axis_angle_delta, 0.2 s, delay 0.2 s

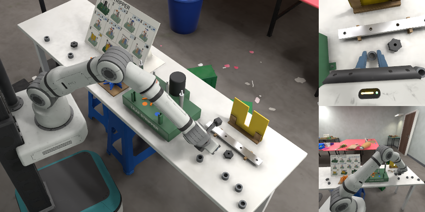R 576 -444 24, 54 10 -84, 18 -98 0, 29. Base. Camera -46 -1087 1252, 33 57 -75, 87 -49 1

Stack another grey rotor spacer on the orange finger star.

position: 0.1 0.0 0.9; gripper: 1.7
base: 0.0 0.0 0.0
